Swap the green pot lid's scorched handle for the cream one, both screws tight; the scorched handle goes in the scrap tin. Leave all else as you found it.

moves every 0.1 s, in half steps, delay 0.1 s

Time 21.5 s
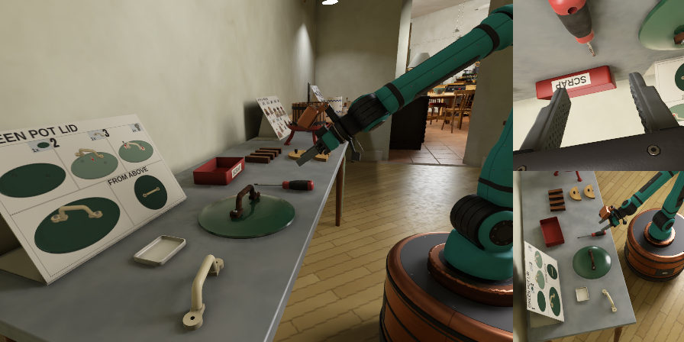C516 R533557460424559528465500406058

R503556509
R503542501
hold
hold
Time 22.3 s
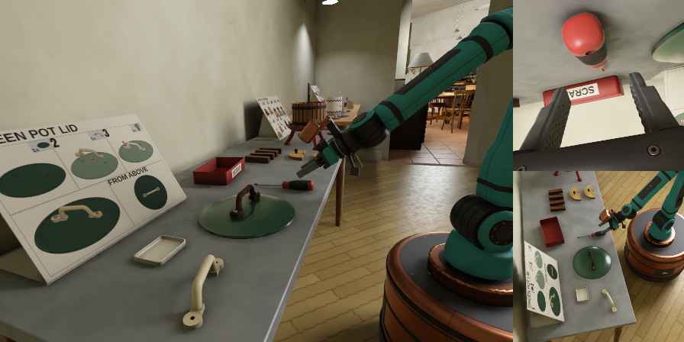C516 R534565461424558530464500407058

R501546502
R500560500
R500556500
R502542499
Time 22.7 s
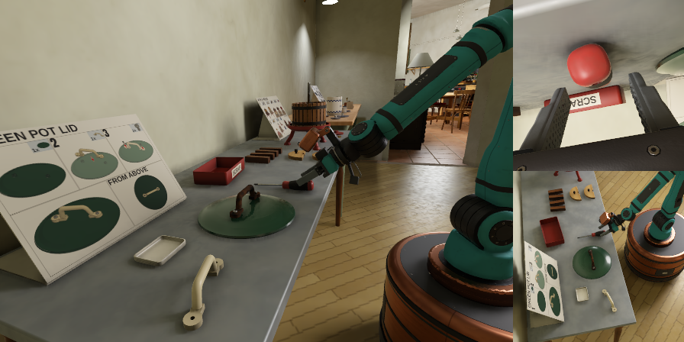C516 R534574461424558530464500407058

R502528499
R502512499
hold
hold
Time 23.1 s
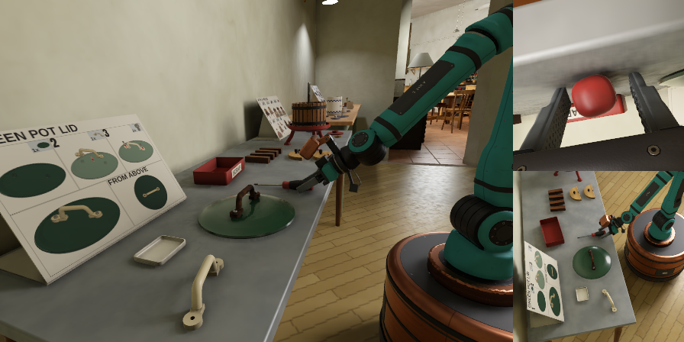C516 R534578461424558530464500407058

R501502502500500500460
R501502502500500500460
R502502499500500500460
R502500499500500500467
hold
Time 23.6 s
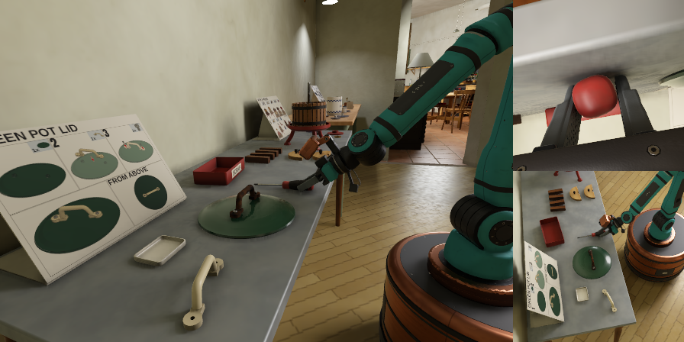C516 R534578461424558530464500407033

hold
hold
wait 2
R503502501
hold
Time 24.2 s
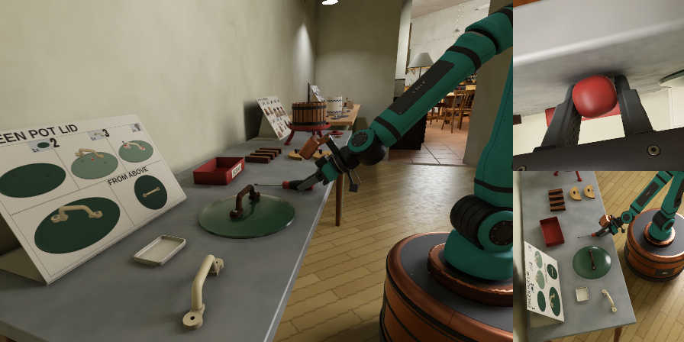C516 R534578461424558530464500407033

hold
hold
R503494501499500496500
R502486499496502491500
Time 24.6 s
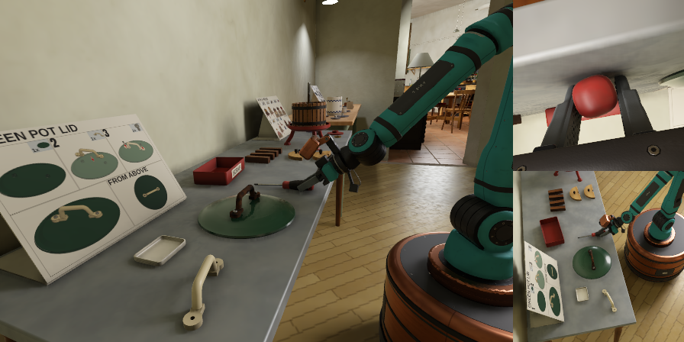C516 R534578461424558530464500407033

R499478498495502487500
R497474497494504485500
R495474498494504485500
R495474498494504485500
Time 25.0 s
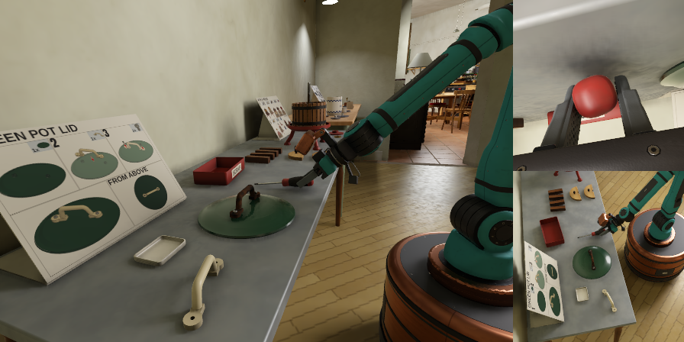C516 R533574461430565529462500407033

R495476498494502485500
R493470499492502482500
R490462498490504476500
R484452498484506468500
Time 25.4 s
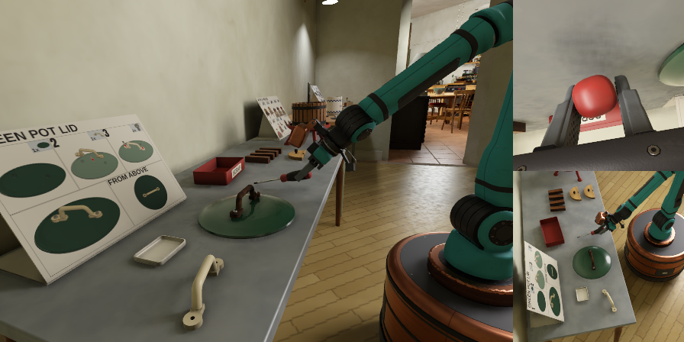C516 R531567461440576527460501408033

R476438500480508459500
R466428502475508450500
R454424506472510445500
R446426513469510442500
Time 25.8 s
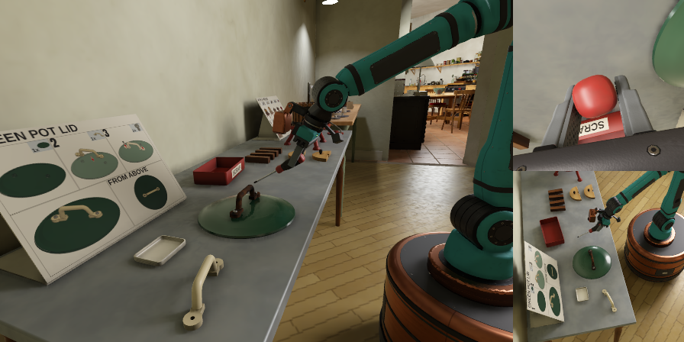C516 R526554461467593516455500411033

R438430520468510442500
R434438528468512440500
R430446534467512440500
R428456539466512441500
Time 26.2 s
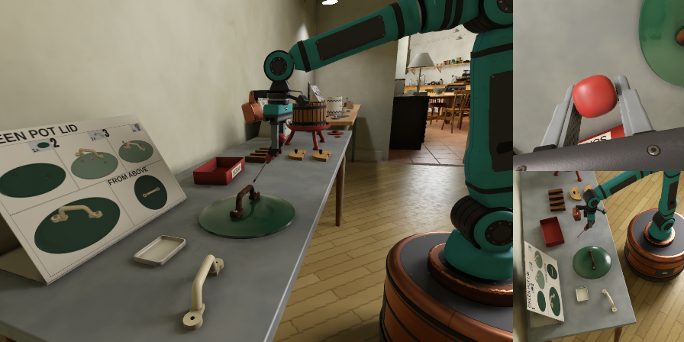C516 R515543464500600499450500414033

R428464543466512443500
R429476544467510447500
R437494543469510453500
R451508535475508463500
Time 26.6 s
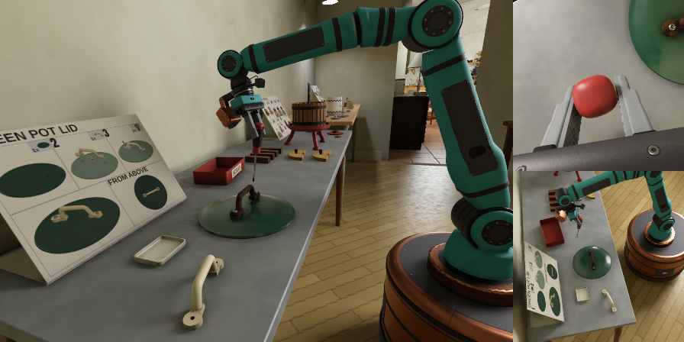C516 R501536472534591476444499417033

R473520521487506477500
R491522509
R501516502
R503510500500500500500
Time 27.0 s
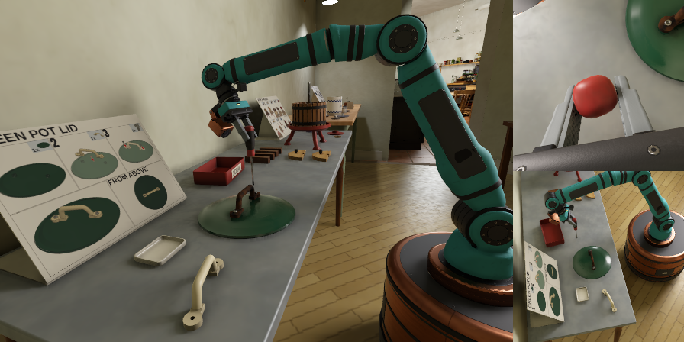C516 R496539476544584468441500419033

R501508502
hold
hold
hold
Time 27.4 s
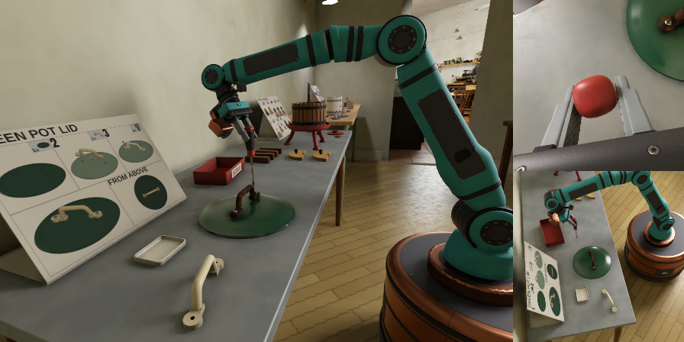C516 R496539476545583467441499419033

R503510498507500507506
R503510498515500517500
R502512499520500528500
R503512500525500534506
R501514502527500537500
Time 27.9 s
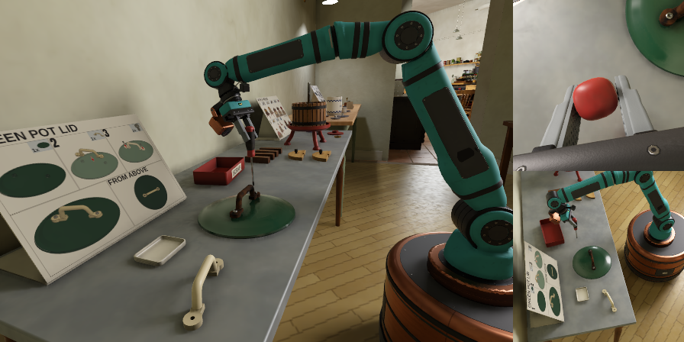C516 R496540476538588473442500419034

R500514500528502539500
R502512499527502537500
R502512499526500536506
R503510500524500532500
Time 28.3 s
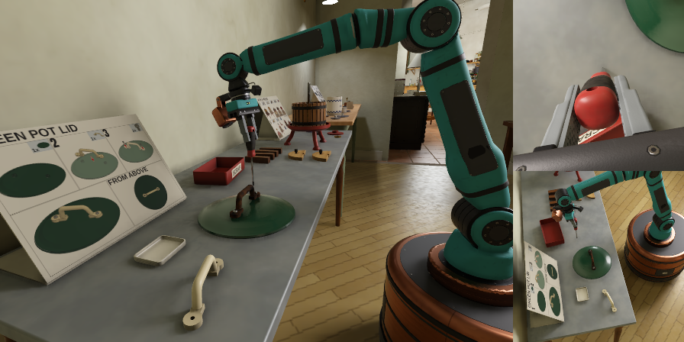C516 R496541476517598488441500419032

R501510502519500526500
R501508502512500516500
R503508500506500508500
hold
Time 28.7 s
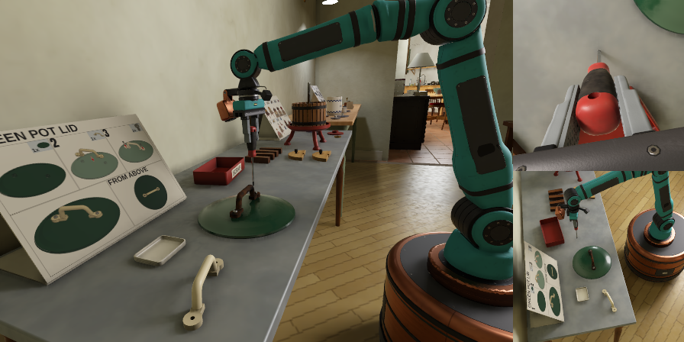C516 R496541476500600499441500419032

hold
hold
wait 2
R500478500503500500490
R500446500
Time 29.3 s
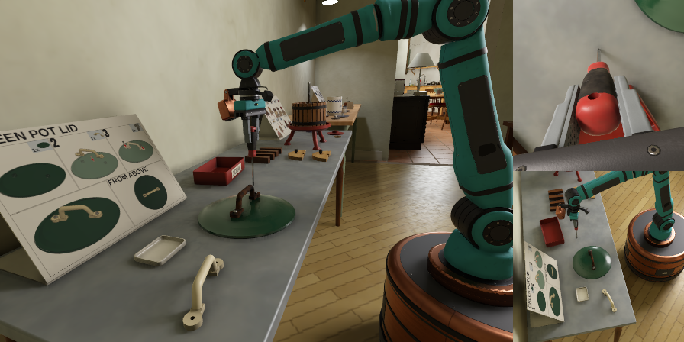C516 R496541476499600500441499419032

R502406499501502502500
R501390492500508500500
R503408456500536500500
R502444413500568500500
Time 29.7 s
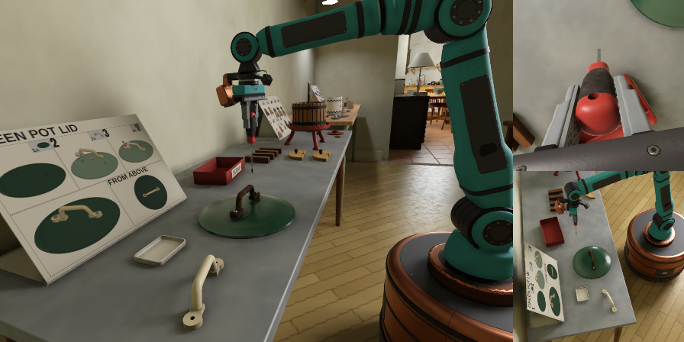C516 R496527475499600501440500420032

R503478384500592500500
R504494375499600499500
R504502375498600499500
R503504375498600499500
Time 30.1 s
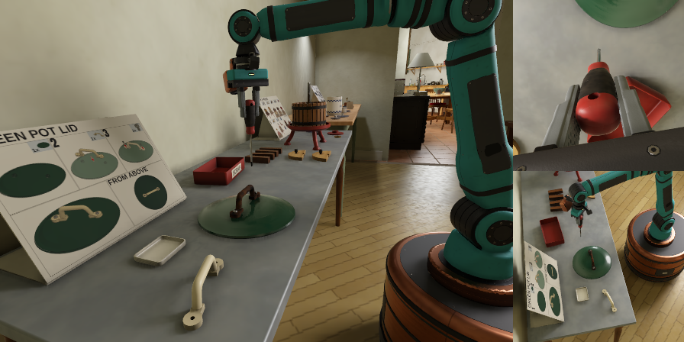C516 R496519457500600501408500461032

R502504387498590501500
R503504406498576500500
R503502442498548500500
R503502473500524500500
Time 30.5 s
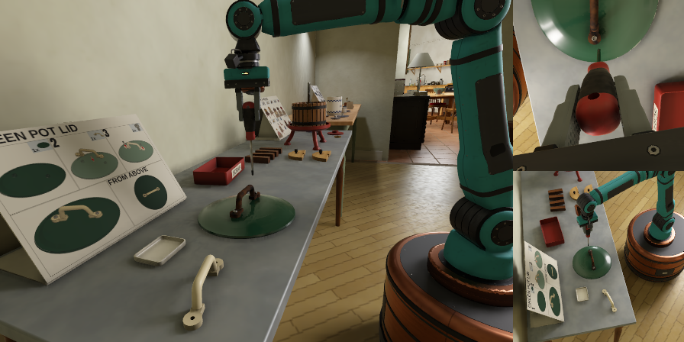C516 R496520435500600501402500519032

hold
hold
hold
R502512508
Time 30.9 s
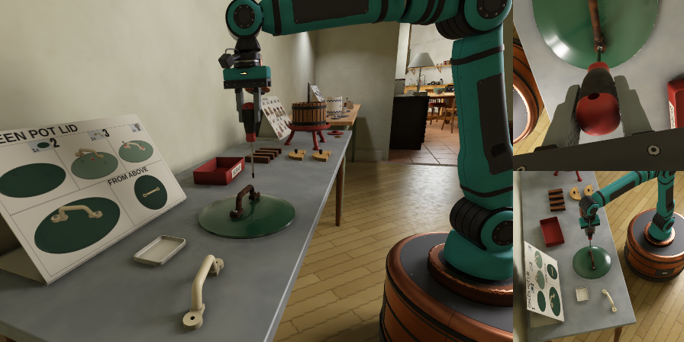C516 R497520432500600501405500530032

R504528511
R507546515
R508556512
R505548509
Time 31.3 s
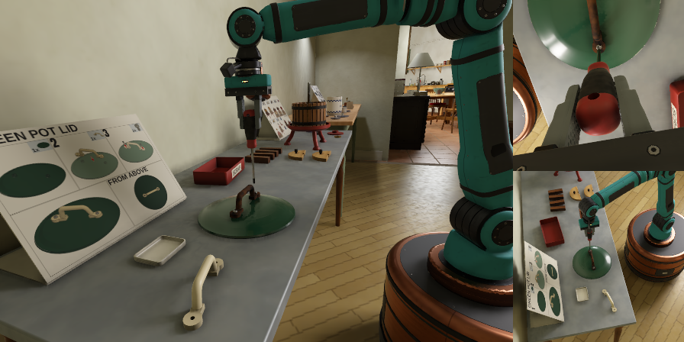C516 R497526434500600500404500529032

R503534503
R503518501
R502512499
R502508499500500500500
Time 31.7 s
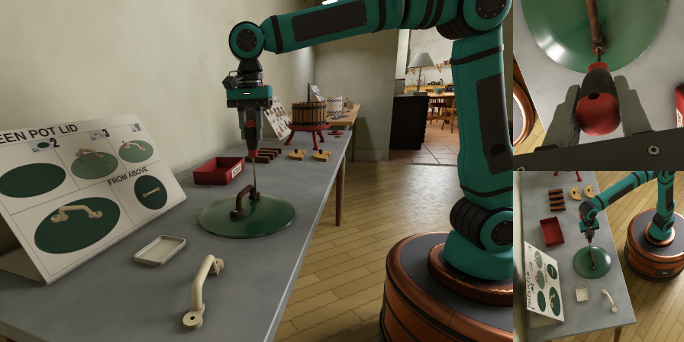C516 R497532435500600500404500530032

hold
hold
R504506501500454500500
R504506501500410500500
R506506501500380500500
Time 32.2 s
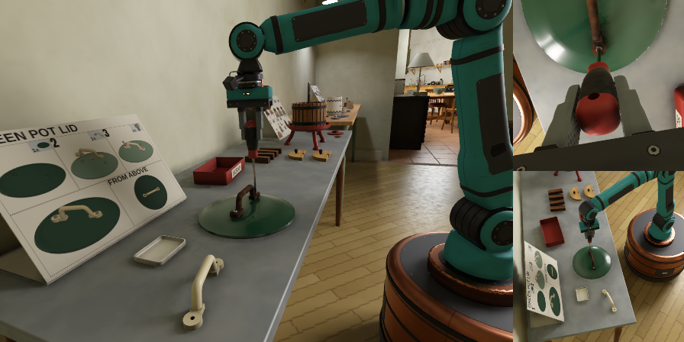C516 R497532435500600500403500522032

R506506502500376500500
R506506503500376500500
R505506504500376500500
R505506503501376498500
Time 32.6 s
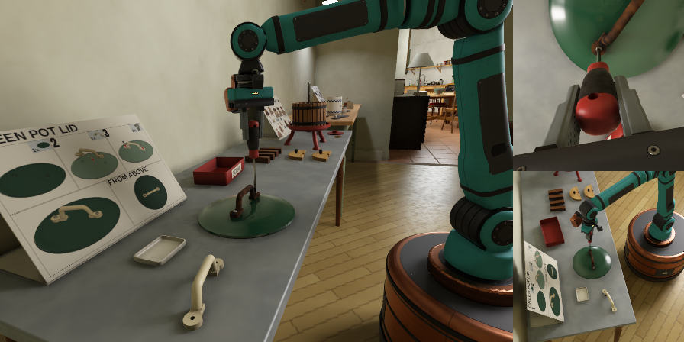C516 R498532435500600500421500438031

R504506504501376499500
R502506503502376499500
R502506506500376500500
R501506504500376500500
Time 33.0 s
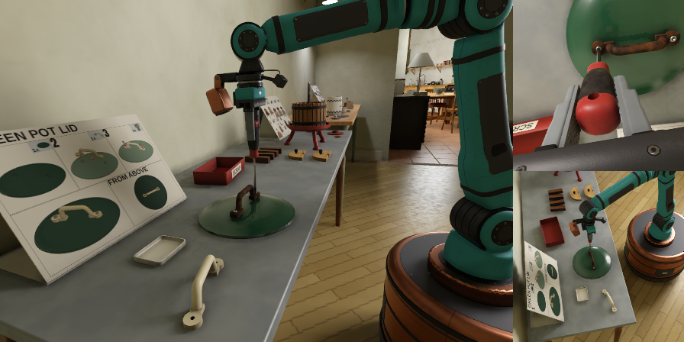C516 R498532435500600500491500400031

R502506504500376500500
R499506504502376500500
R500506504500376500500
R498506503500376500500
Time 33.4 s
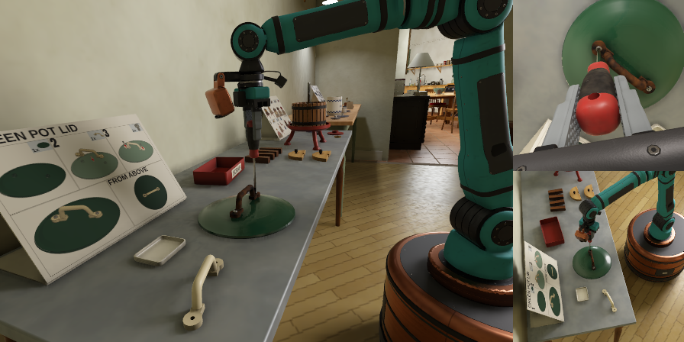C516 R498532436500600500558500418031

R499506501500376500500
R498506501500376500500
R498506501500376500500
R498506500500376500500
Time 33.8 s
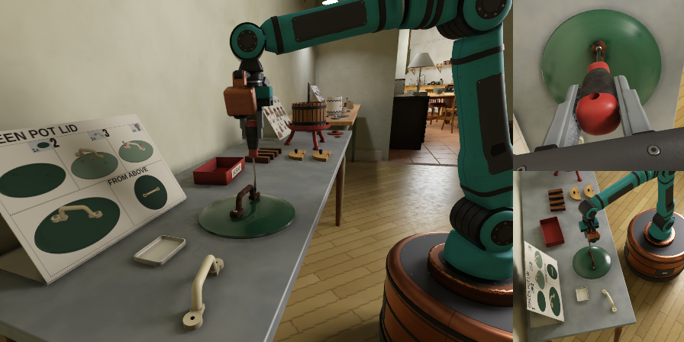C516 R498532436500600500600500496031

R498506500500376500500
R498506499500376500500
R499506497500376500500
R500506497500376500500
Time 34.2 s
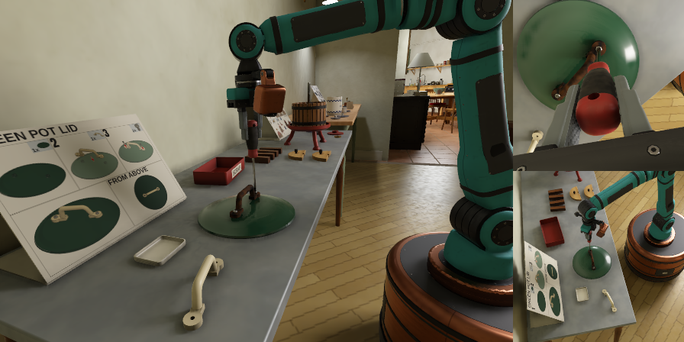C516 R497532436500600499579500562031

R500506497500384500500
R501506497500422500500
R501506497500464500500
R502506500500490500500
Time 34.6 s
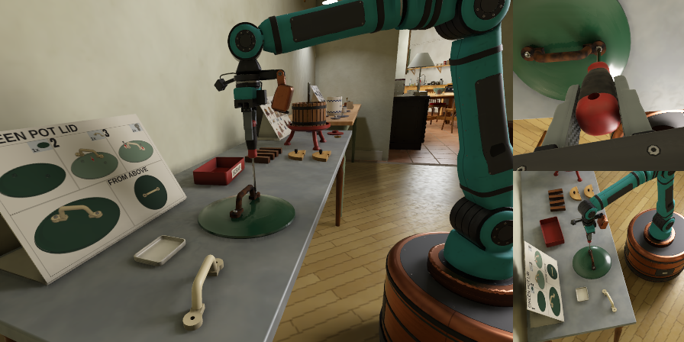C516 R497532436500600500517500599032

hold
hold
hold
R502496500
R502486500500508500500
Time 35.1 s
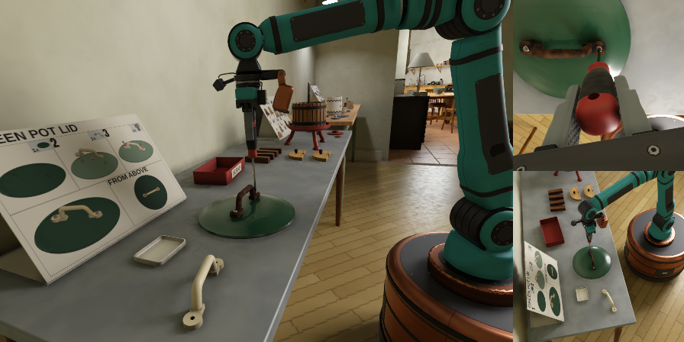C516 R497532436500600500515500599032

R502486502500544500500
R502490502500586500500
R503498503500614500500
R503500503500622500500
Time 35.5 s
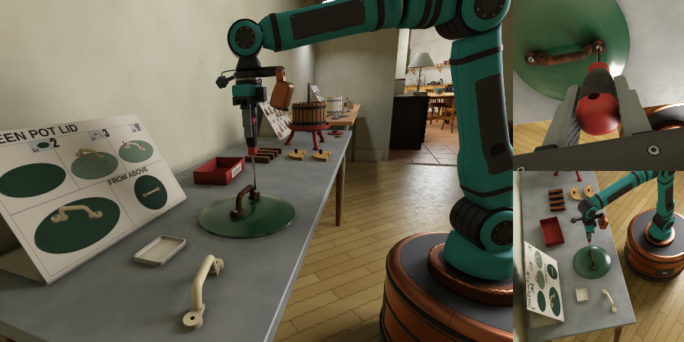C516 R497530436500600500540500592032

R505500504500622500500
R506500503500622500500
R506500501500622500500
R506500500500622500500
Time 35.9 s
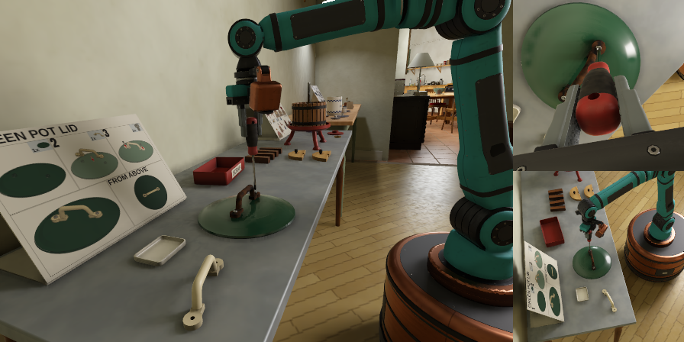C516 R497530436500600500594500535032

R506500499500622502500
R506498500500622502500
R506498499500622502500
R504500498500622500500
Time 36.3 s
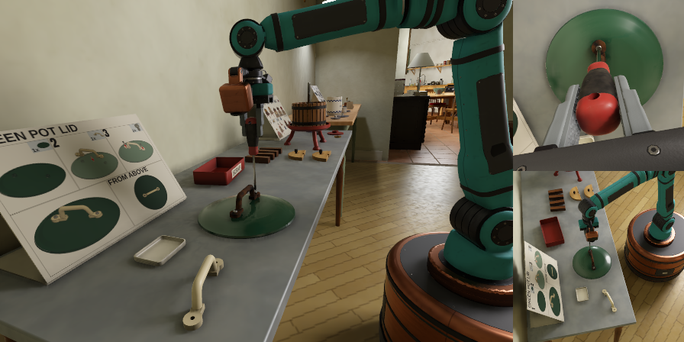C516 R498530436500600500585500447032

R505500496500622500500
R504500495500622500500
R505500496502622501500
R501500496502622501500
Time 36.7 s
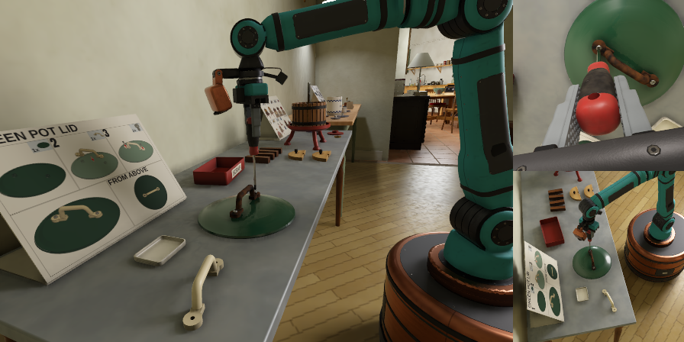C516 R498530436500600499531500405032

R500500496500622500500
R500500496500622500500
R501500498500622500500
R501500497502622499500
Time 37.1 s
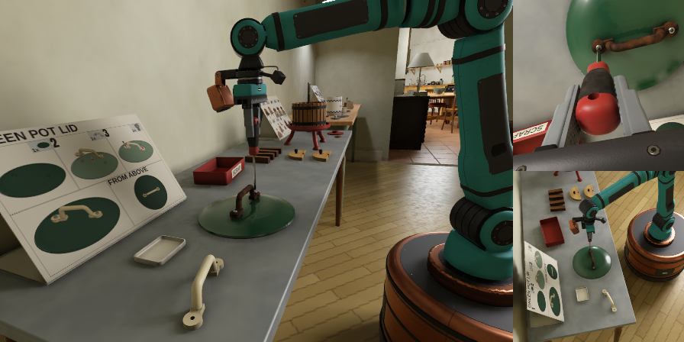C516 R498530435500600500444500417032

R500500497500622500500
R500500497500622500500
R498500499500622500500
R498502499500616500500
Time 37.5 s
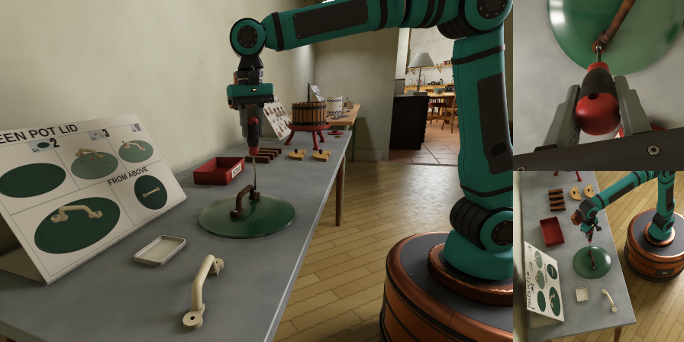C516 R498530435500600500404500473032

R500510500500578500500
R502518500500528500500
R502516500500464498500
R504510499500414500500
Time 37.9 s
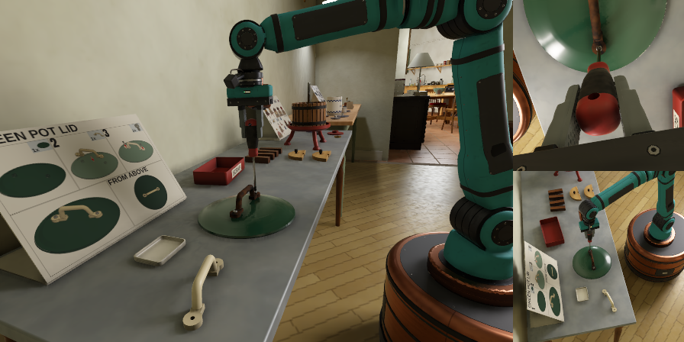C516 R498531435500600500403500526032

R504506501500386500500
R506506502500376500500
R504506503500376498500
R506506502500376500500
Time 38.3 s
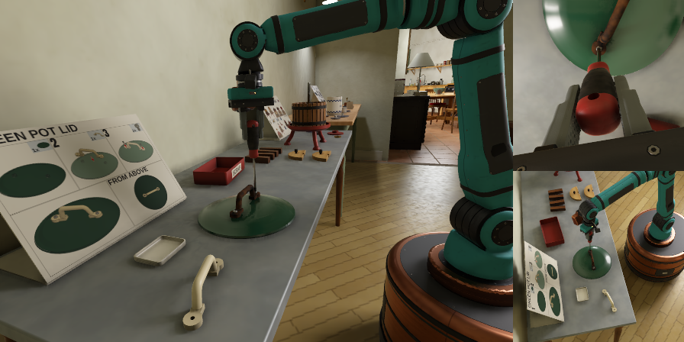C516 R498532435500600500407500463032

R505506503500376500500
R504506504500376500500
R502506503502376499500
R502506504500376500500
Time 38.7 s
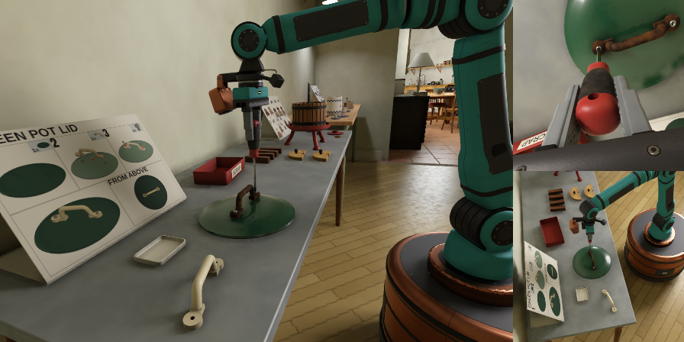C516 R498532435500600500462500407031

R501506504500374500500
R502506504500374500500
R501506504500376500500
R500506504500376500500
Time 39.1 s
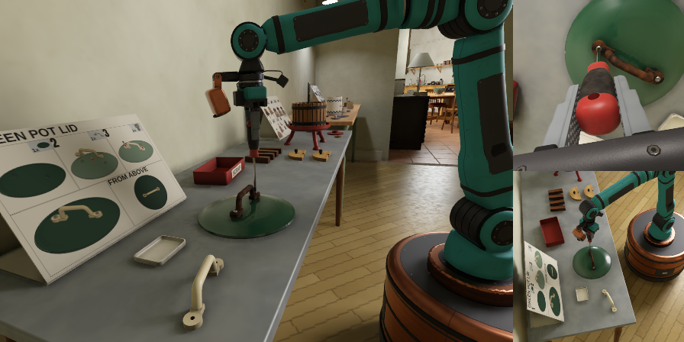C516 R498532436499600500550500413031

R498506503501376498500
R499506501501376499500
R498506501502376499500
R499506503500376500500
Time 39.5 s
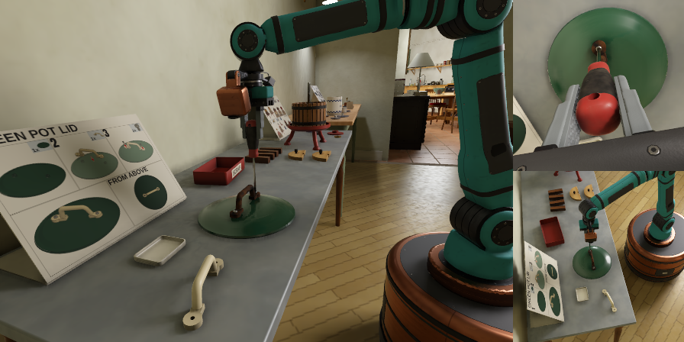C516 R498532436500600500597500476031

R498506500500376498500
R498506500500376498500
R499506498502374501500
R499506497500374500500
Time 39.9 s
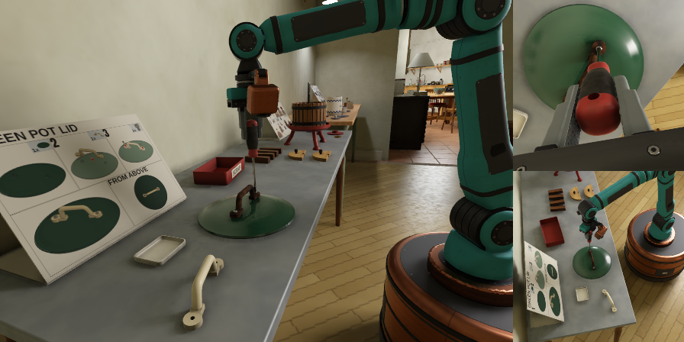C516 R497532436500600500589500545031

R500506497500376500500
R499506498502384499500
R502506499500420500500
hold
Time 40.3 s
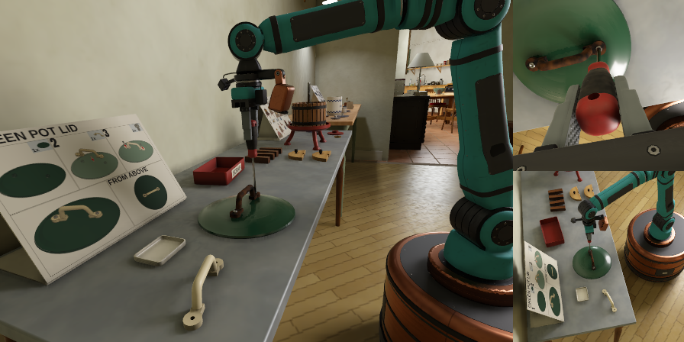C516 R497532436500600500530500595031

hold
hold
R502496500
R502486500502506500500
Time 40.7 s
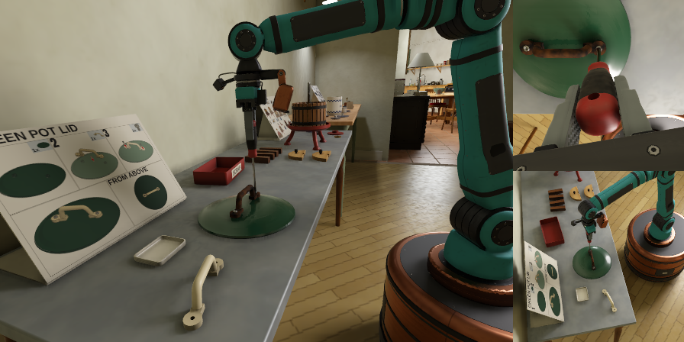C516 R497532436500600500515500599031

R502486502500544500500
R503492504500586500500
R503498503500614500500
R503498503500620500500
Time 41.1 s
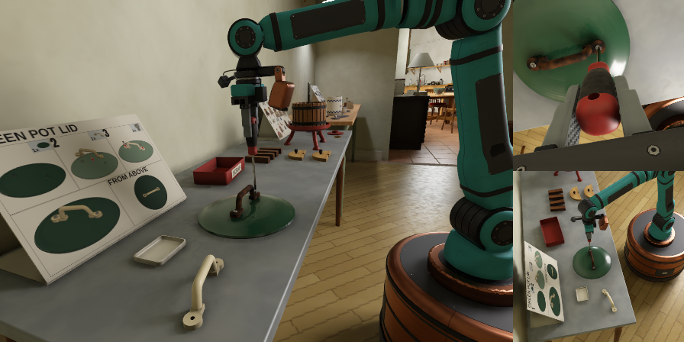C516 R497530436500600500557500582032

R504500502500622500500
R504500501499622501500
R504500500499622502500
R506498500499622502500
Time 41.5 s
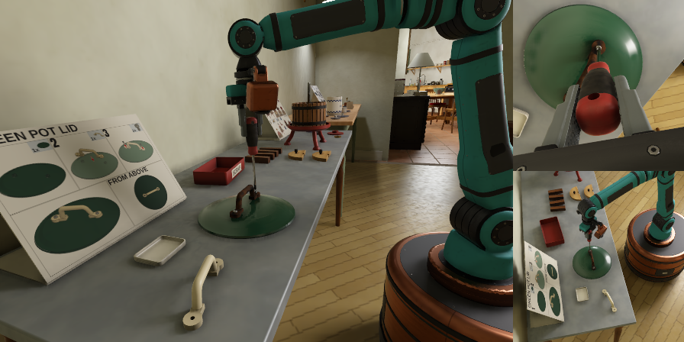C516 R497530436500600500597500526032

R506500501500622500500
R506500500500622500500
R506500499500622500500
R505500497501622502500
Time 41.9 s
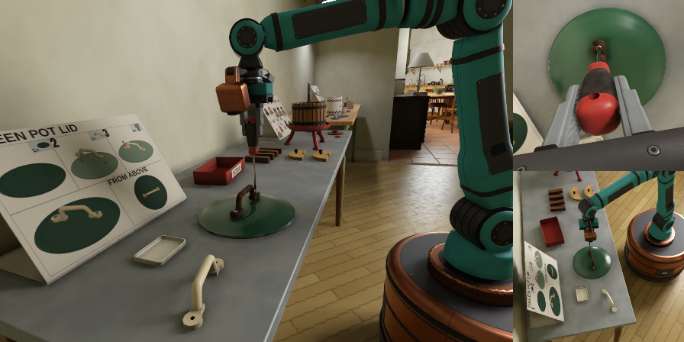C516 R498530436500600499585500448032

R505500496501624502500
R503500497500624500500
R504500498500622500500
R503500497500622500500
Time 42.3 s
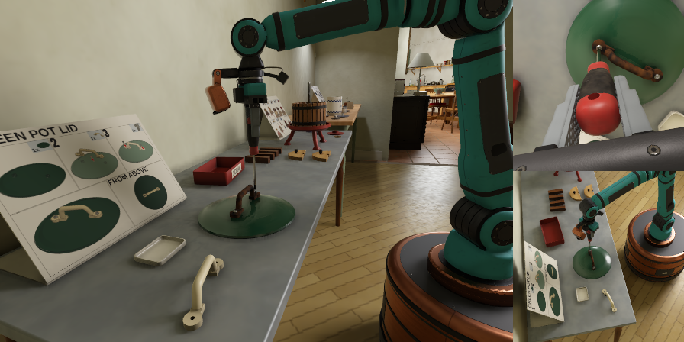C516 R498530436500600500521500402032

R502500496502622500500
R500500496502622500500
R499500496500622500500
R501500497500622500500
